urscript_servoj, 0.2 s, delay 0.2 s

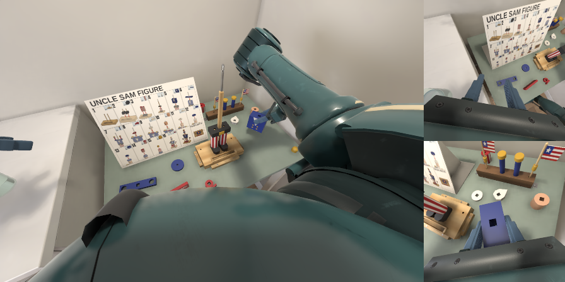R joints 95 9 124 97 118 86 -143, 429 -475 115, 57 30 -77, 48 -88 1, 44. L joints 109 74 -97 118 -83 63 4, 466 253 332, 43 -37 -82, -65 -76 0, 45. Torso joints 395. Base. Head -29 52. Camera 96 -36 576, 54 -30 -78, -48 -88 0
servoj([1.6558, 0.1537, 2.1563, 1.7001, 2.0535, 1.4941, -2.5025]) # right
rq_move(154) # right
servoj([1.8944, 1.2947, -1.6848, 2.0580, -1.4430, 1.1029, 0.0741]) # left
rq_move(152) # left
set_torso([0.395])
set_base([0.000, 0.000, 0.0000])
set_head([-0.5001, 0.9013])

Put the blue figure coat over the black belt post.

servoj([1.8257, 0.0355, 2.0116, 1.8361, 1.8236, 1.6648, -2.5937]) # right
rq_move(177) # right
servoj([1.8983, 1.2941, -1.6818, 2.0563, -1.4383, 1.1082, 0.0734]) # left
set_torso([0.393])
